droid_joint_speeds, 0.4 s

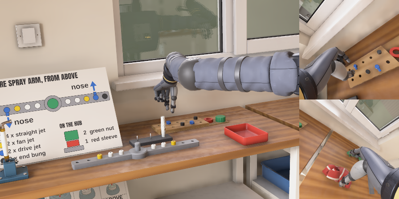R joints 87 40 -62 108 -118 98 -122, 559 -155 1052, 0 0 -100, 100 0 0, 96, tips 15 -12 123, 21 106 124, 4 106 125, -13 107 122, -28 104 102. L joints 84 45 -85 52 72 -54 24, 729 430 881, -1 0 -100, -98 -20 1, 18, tips 15 -24 124, 15 -69 125, 6 -43 74, -10 -40 66, -22 -39 60. Torso joints 615. Base. Camera -806 761 1314, 96 -16 -24, -18 -98 -6

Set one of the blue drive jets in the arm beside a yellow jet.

[0.00, 0.00, 0.00, 0.00, 0.00, 0.00, 0.00, 0.00, 0.000, 0.000, 0.000, 0.000, 0.000, 0.000, 0.000, 0.000, 0.000, 0.000, 0.000, 0.000, 0.000, 0.000, 0.000, -0.06, -0.07, 0.02, -0.15, 0.03, 0.07, -0.11, 0.81, 0.000, 0.000, 0.000, 0.000, 0.000, 0.000, 0.000, 0.000, 0.000, 0.000, 0.000, 0.000, 0.000, 0.000, 0.000, 0.000, 0.000, 0.000, 0.000]
